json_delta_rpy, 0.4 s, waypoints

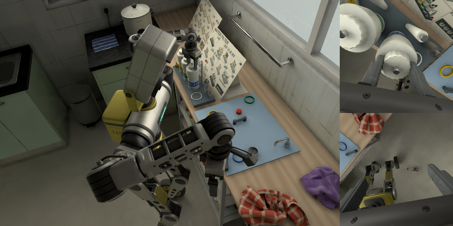R 368 -270 480, 0 0 -100, 0 -100 0, 110. L 104 569 199, 0 0 -100, 83 -55 0, 46. Base. Camera 412 -639 1158, -26 63 -74, 96 26 -12

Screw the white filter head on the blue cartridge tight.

{"right": {"position": {"x": -0.6, "y": 0.6, "z": -1.0}}, "left": {"position": {"x": 0.3, "y": 0.8, "z": 0.1}, "rotation": {"roll": 0.5, "pitch": 0.2, "yaw": -49.2}, "grip": 0.37}}
